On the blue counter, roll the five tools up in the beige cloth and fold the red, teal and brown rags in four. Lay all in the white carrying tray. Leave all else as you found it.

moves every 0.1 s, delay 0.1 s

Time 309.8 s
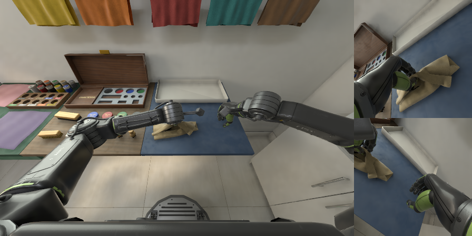C549 R553606336501600499482501598024t515527624i521567625m504566625r487567622l472568609e623561272 L496618345500600502513502401000t515458622i521444625m504446624r487448622l472446609e424584304 E500549

L498488509494502500500i500509497r500501500
L498489509494502500500t501490496
L499490508495501499500
L499492506496501499500m501503499r500501500l500501500
L499494503
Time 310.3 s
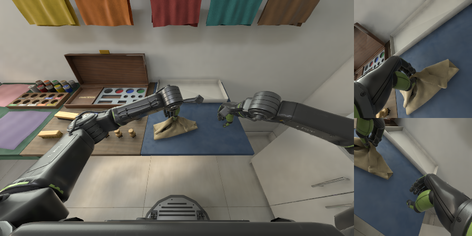C549 R553606336501600499482501598024t515527624i521567625m504566625r487567622l472568609e623561272 L496612349500600491510491401000t516458622i522444625m504447624r487449622l472447609e426580306 E500549

L499496501t501489496
L499498499500500500500
hold
hold
hold
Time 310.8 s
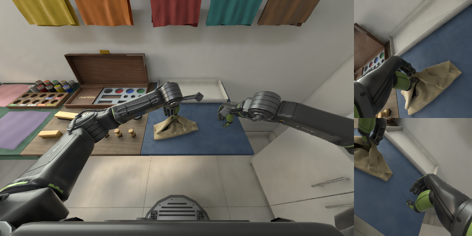C549 R553606336501600499482501598024t515527624i521567625m504566625r487567622l472568609e623561272 L496611350500599490510490401000t516457622i522444625m504447624r487450622l472448609e426579306 E500549

hold
hold
L498500499
hold
hold
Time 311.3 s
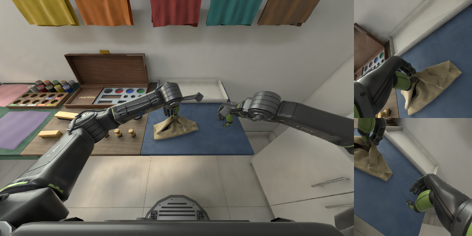C549 R553606336501600499482501598024t515527624i521567625m504566625r487567622l472568609e623561272 L495611350500599490510490401000t516457622i522444625m504447624r487450622l472448609e426579306 E500549

hold
hold
L499495502498500500500
L499491505496500500500
L499488507494501500500
L498488509494501500500
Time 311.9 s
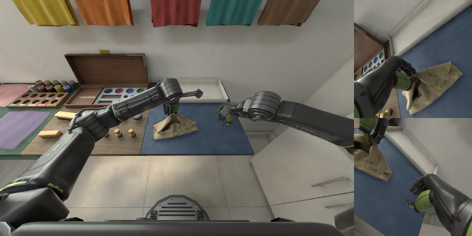C549 R553606336501600499482501598024t515527624i521567625m504566625r487567622l472568609e623561272 L495609351500599486509486401000t516457622i522444625m504447624r487450622l472448609e427578307 E500549

L497490511494500500500
L498493511493501500500
L498496513493501499500
L498499515494501499500
L498501517494501500500
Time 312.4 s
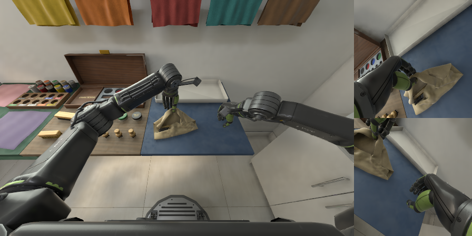C549 R553606336501600499482501598024t515527624i521567625m504566625r487567622l472568609e623561272 L495606358501596473508473404000t516457622i522444625m504447624r487450622l472448609e431573309 E500549

L498502518494500500500
L498503519495500500500
L497504519496501500500
L497506518496501499500
L498509518496501499500
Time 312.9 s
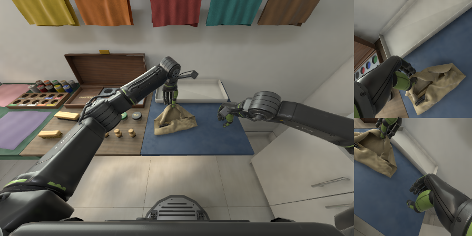C549 R553606336501600499482501598024t515527624i521567625m504566625r487567622l472568609e623561272 L494608368500593462506462407000t516457622i522444625m504447624r487450622l472448609e439569311 E500549

L498513518497501500500
L498514517498500500500
L498513514498500500500e523489500
L498510511e521488501
L498504506500500500500e514492500
